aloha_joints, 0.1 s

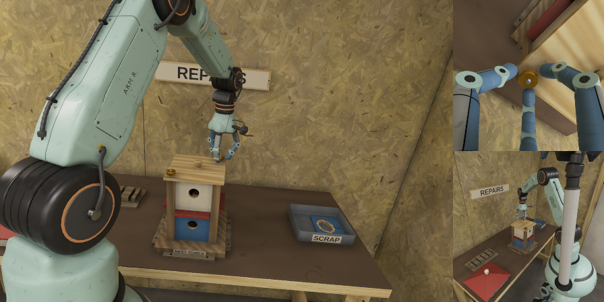R joints 24 25 92 4 55 -131, 470 -212 267, 0 0 -100, -25 97 0, 33, tips 0 -25 147, 21 12 147, -21 12 146. Torso joints 280. Base. Camera -339 -224 610, 93 -1 -37, 3 -100 9
[0.422, 0.437, 1.614, 0.065, 0.966, -2.279, 0.23, 0.000, -0.025, 0.147, 0.021, 0.012, 0.147, -0.021, 0.012, 0.146, 0.280, 0.000, 0.000, 0.000]

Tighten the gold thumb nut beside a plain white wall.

[0.422, 0.436, 1.614, 0.065, 0.965, -2.337, 0.22, 0.000, -0.022, 0.147, 0.019, 0.011, 0.146, -0.019, 0.011, 0.146, 0.280, 0.000, 0.000, 0.000]
